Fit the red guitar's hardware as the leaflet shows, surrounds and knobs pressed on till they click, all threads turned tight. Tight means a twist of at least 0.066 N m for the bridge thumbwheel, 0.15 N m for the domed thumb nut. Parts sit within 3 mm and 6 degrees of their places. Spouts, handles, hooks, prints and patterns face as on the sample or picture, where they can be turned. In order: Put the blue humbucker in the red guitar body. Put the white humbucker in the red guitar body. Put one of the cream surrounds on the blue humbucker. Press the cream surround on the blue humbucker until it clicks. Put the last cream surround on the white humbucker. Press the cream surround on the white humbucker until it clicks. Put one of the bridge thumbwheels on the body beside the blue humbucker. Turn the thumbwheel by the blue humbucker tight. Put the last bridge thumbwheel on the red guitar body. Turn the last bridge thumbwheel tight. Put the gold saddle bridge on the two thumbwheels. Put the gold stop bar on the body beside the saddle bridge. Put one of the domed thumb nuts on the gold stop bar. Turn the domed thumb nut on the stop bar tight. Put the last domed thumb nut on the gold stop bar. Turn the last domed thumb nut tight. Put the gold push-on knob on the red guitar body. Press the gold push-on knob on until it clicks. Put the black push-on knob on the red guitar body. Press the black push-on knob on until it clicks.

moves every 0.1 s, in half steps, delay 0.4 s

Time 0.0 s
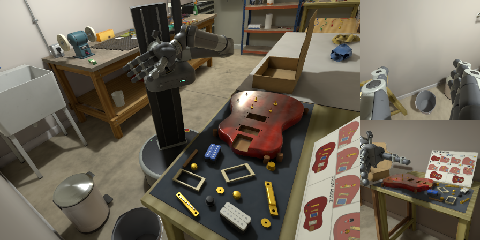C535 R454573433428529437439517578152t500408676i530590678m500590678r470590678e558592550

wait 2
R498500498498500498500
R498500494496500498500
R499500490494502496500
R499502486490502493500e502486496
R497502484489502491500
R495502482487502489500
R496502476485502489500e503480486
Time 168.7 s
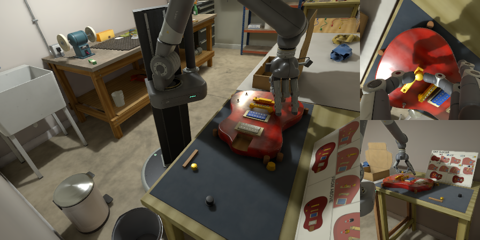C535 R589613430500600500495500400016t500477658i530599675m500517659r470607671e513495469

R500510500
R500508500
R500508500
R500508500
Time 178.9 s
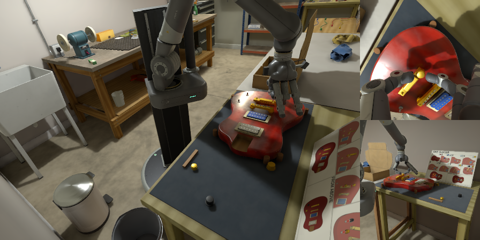C535 R589616431504600494504494400025t500475658i530624657m500523660r470623659e511494471

hold
hold
hold
hold
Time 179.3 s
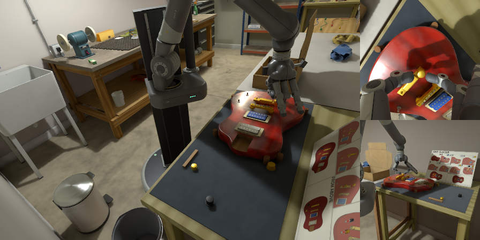C535 R589616431504600494505494400025t500475658i530624657m500523660r470623659e511494471

R500500498498462502500t500504500m500495500r500502498
R502500498496426504500
R502500498496416504500t500504500m500495500
R502500498496414506500t500503500m500495500
R502500498496414506500t500503500m500501500e500500496
R502500500498414506500t500503500m500501500
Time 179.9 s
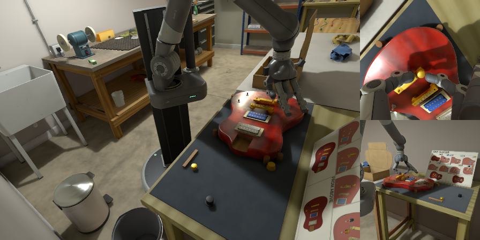C535 R589616430504600494541493409018t500478658i530624657m500519660r470622659e510494470

R500500500496414506500t500504500
R500500496496426504500t500504500
R502498496500488500500t500501499i500499500m500496498r500502498
R502498496502552496500t500506496i500496503m500488494r500499500
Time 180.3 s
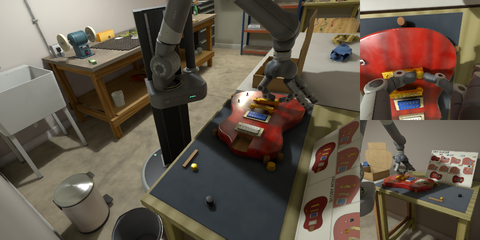C535 R590616430504600494585493447014t500480658i530624657m500518660r470622659e510494468

R502500498504580494500t500512492i500493506m500479488r500496503
R500500500504586494500t500517489i500492506m500475484r500494505
R500500500504586494500i500492506r500495504
R500500498502584494500t500518488i500492506m500473483r500496503
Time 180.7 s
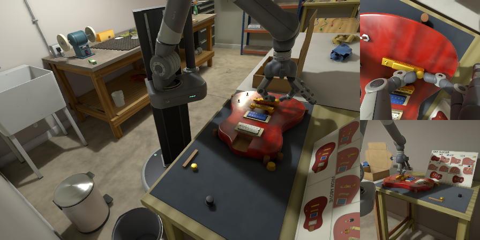C535 R590616430504600493590493458013t500480659i530622659m500517659r470620661e510494468

R500500498502584494500i500492505r500496503
R500500498504584494500i500492505r500496502
R498500498504584494500i500492505r500497502
R498500498502578496500i500492505r500498501
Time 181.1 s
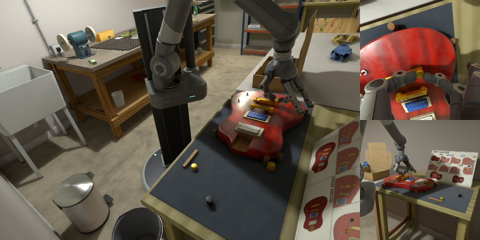C535 R589616430504600493538492408012t500480659i530612667m500516660r470612668e511494470

R500500498502550496500t500519488i500492504r500496503
R502502498500518498500i500493503r500496502
Rt500519487i500495502m500475484r500498501
Ri500497502r500502499
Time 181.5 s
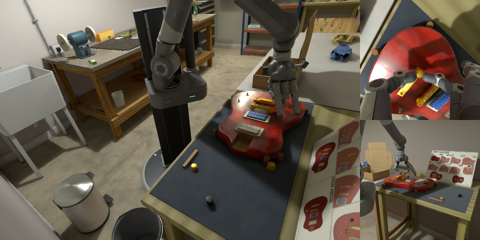C535 R589615430504600494485494401012t500480659i530603672m500516660r470608670e511494472

R502502498t500515491i500498501m500481489r500505497
R502500498t500505497i500501500m500493497r500503498
Rt500499500i500502499m500501500r500499500
Rt500498500m500502500r500499500
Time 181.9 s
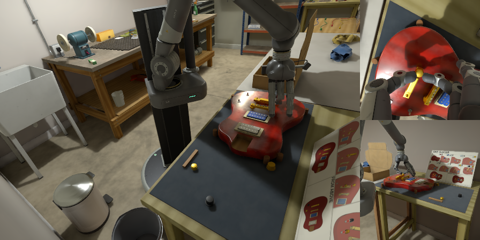C535 R589615430504600494477495403011t500480659i530596676m500515659r470601674e511494472

Rt500496500m500504500r500502499
R500500500t500495500m500505500r500505497
Rt500494499i500513492m500506500r500513492
Rt500497499i500517490m500505501r500517489
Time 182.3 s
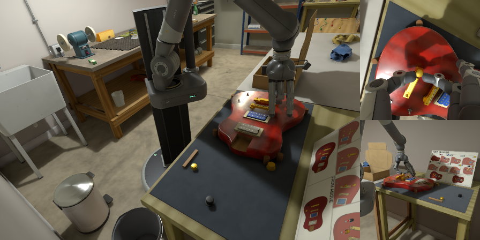C535 R589615429504600493477495403013t500479660i530597675m500515659r470598676e511494472

Rt500499499i500516490r500513491
R500500500500494500500t500508499i500517488m500496501r500516487
R500500500498464502500t500507499
R500500500498430504500m500495500
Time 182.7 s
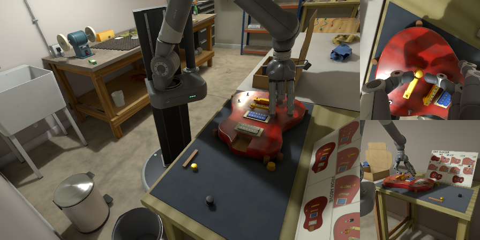C535 R589615429504600493477495403024t500474659i530608669m500522659r470608670e511494472

R500502500498418506500t500503500i500502498m500495500
R500502500496422506500t500498500m500495500
R500500500498452504500m500495500
R500500500500490500500t500502498i500501499m500494497r500503497
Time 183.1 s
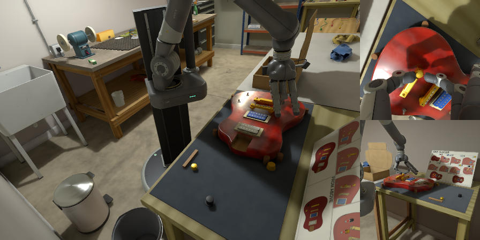C535 R589615430505600494505493400015t500480658i530624658m500518660r470620661e511494471

R500500502502534498500t500510495i500499501m500485490r500500499
R498500502504570496500t500516491i500495504m500476483r500496503
R498500502504586494500t500517490i500492506m500474481r500494505
R496500502502582494500t500518490i500491507m500472481r500495504e505500518
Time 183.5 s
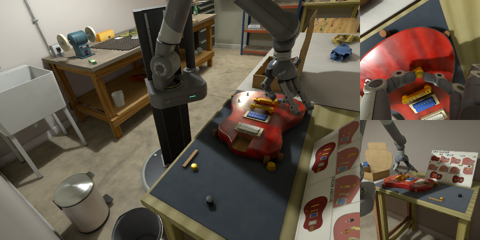C535 R589616429504600494537492408013t500479658i530622660m500515661r470620661e511494470

R498500500500550496500i500492506r500496503
R500500500i500492505
R500500500500504500500i500496503m500471480r500497502
Rt500518489i500496502
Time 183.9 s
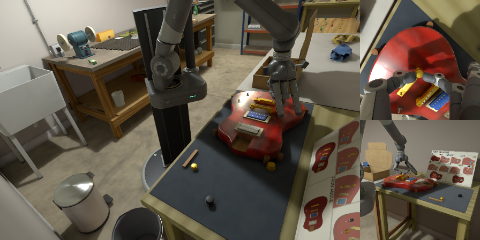C535 R589615430504600493480494402012t500480658i530613666m500516661r470612667e511494472

hold
Rt500514492i500499500m500477486
Rt500505498i500502499m500492496
R500498500t500499500m500501500
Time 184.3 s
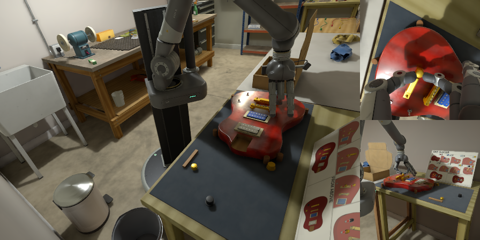C535 R589615430504600493477495403012t500480658i530605672m500516661r470608670e511494473

Rt500498500i500502499m500502500
Rt500496500m500504500
Rt500493500i500504497m500508500r500504497
Rt500495499i500510493m500506499r500510493
Ri500512491r500510492
Ri500511491r500510492
R498496498t500498500m500503499r500508494
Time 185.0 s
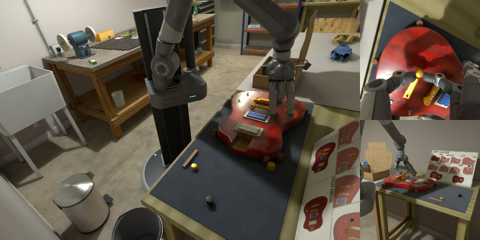C535 R589615430504600493477494403017t500478658i530608670m500519661r470609670e511494473

R486478491m500503500
R471460481498504498500i500505496m500502500r500502498
R448464466496510494500r500501499
R428480451494516490500i500505496r500502498
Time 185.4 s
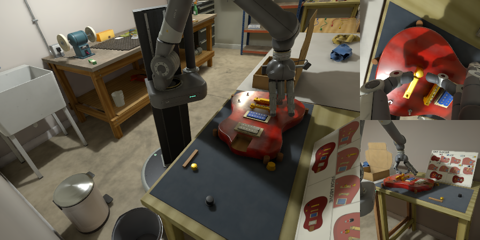C535 R589615429504600493477494403027t500474657i530619662m500524660r470622660e511494473

R417492444494520490500i500504496r500504497
R415496444494520490500
R417500444494518492500r500502498
R419500442496518492500
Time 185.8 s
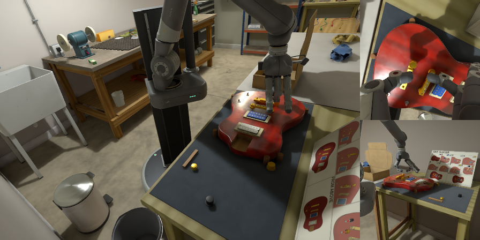C535 R581608424508599491472493404030t500472657i530621660m500526660r470622660e500490474

R419500442496520492500
R417500442496520494500
R417500444496520496500
R419500442496520496500
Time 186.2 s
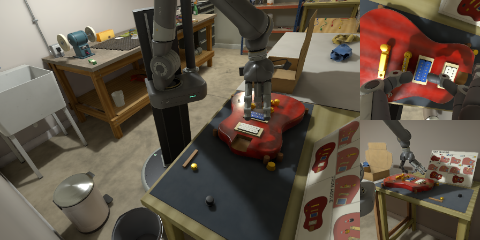C535 R562608411514598485457493410030t500472658i530625657m500526660r470625657e488487475

R419500444496518496500
R419500442498518498500
R419500442498520498500
R419500442498520498500
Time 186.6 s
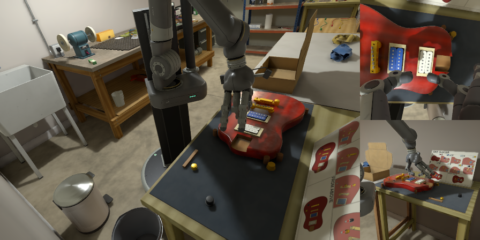C535 R541608396517597480442493419030t500472658i530625657m500526660r470625657e481487476

R417500442498520500500
R419502442498520502500
R421506442498520502500
R423512444500520502500
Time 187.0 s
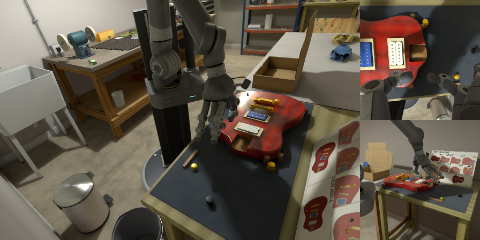C535 R525608385516596477432494427030t500472658i530625657m500526660r470625657e479487475

R430532451500520504500
R444554459498520504500e546514450
R471562477498516504500e546516454
R492560494498510504500
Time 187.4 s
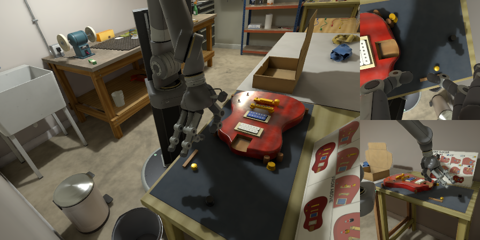C535 R505609370512596474420494440030t500472658i530625657m500526660r470625657e482488469

R500538502
R502512502
R500500502500500500500
hold
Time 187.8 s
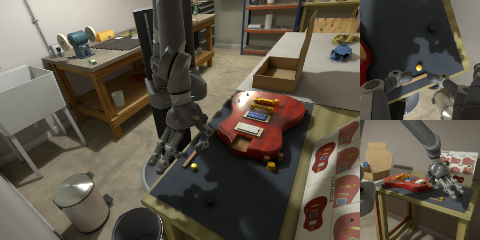C535 R497620365507596473414492449030t500472658i530625656m500526660r470625657e491491458

hold
hold
hold
hold
